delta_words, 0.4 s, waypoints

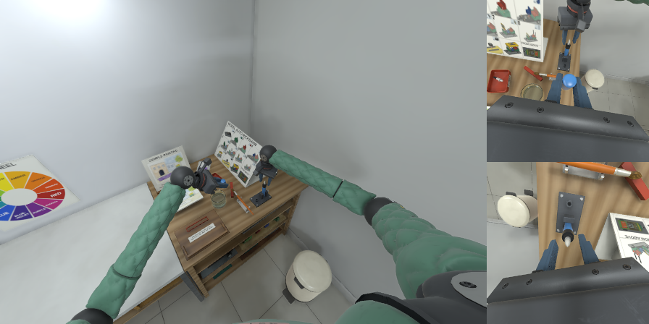R 124 780 672, 0 100 0, -84 0 54, 40. L -89 630 532, 65 64 41, 54 0 -84, 21. Base. Camera 930, 0 68 73, 100 0 0

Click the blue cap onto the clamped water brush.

R right 23 up 61 near 15 tipaway 8 ccw 9 tipleft 5 open 20 L right 84 down 6 away 55 tipnear 1 tipleft 2 close 9 B500500500
